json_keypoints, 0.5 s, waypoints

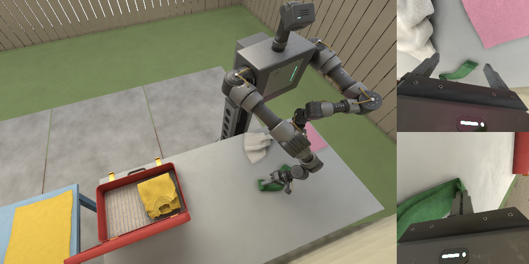R 446 -245 33, -34 -62 -71, -33 -63 70, 3. L 335 19 101, 21 -31 -93, 82 57 -1, 104. Base. Camera 626 -744 1146, -51 26 -82, 49 87 -3
{"right": {"points": [486.0, -170.4, 118.7, 449.6, -237.4, 25.2, 441.8, -252.1, 41.7]}, "left": {"points": [310.6, 55.7, 211.9, 386.3, 53.8, 100.1, 284.3, -16.6, 100.9]}, "base": [0.0, 0.0, 0.000]}

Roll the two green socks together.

{"right": {"points": [487.2, -168.3, 120.4, 453.4, -230.7, 21.7, 440.6, -254.7, 48.8]}, "left": {"points": [309.5, 56.1, 212.3, 385.8, 54.4, 100.8, 284.0, -16.3, 101.2]}, "base": [0.6, 0.0, 0.000]}
